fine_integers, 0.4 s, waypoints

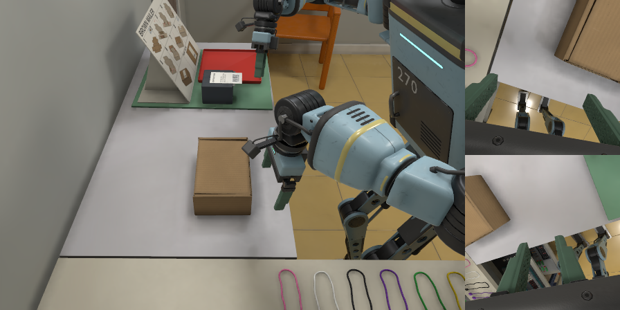R 442 -292 181, 16 37 -92, -43 -81 -40, 32. L 513 153 160, 12 -10 -99, -1 -99 10, 108. Base. Camera 700 664 733, -13 -73 -67, -98 17 1
44231,-29165,18143,-26569,6515,-985,3200,51339,15271,15967,30305,-8,1906,10803,0,0,0

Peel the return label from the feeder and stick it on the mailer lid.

43447,-35678,18413,-21958,10424,-73,3200,51356,15281,15948,30311,-5,1900,10803,25,-1,0
